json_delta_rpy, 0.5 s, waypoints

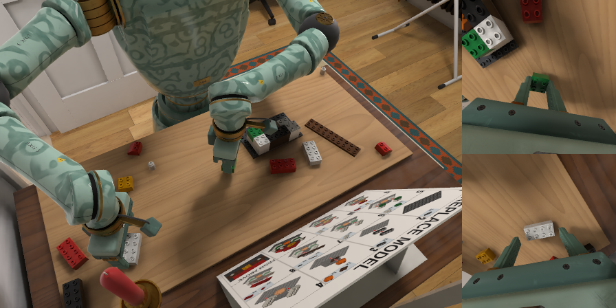R 574 -373 842, 0 0 -100, 87 -49 0, 78. L 504 -92 841, 0 0 -100, 75 -67 0, 30. Base. Camera 864 -292 1470, -50 28 -82, 49 87 0

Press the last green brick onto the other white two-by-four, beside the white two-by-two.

{"right": {"position": {"x": 0.0, "y": 0.3, "z": 0.0}}, "left": {"position": {"x": -38.9, "y": 142.9, "z": 48.0}, "rotation": {"roll": 0.6, "pitch": 0.7, "yaw": -33.5}, "grip": 0.00}, "base": {"forward": -0.1, "left": 0.1, "turn_left": 0.0}}
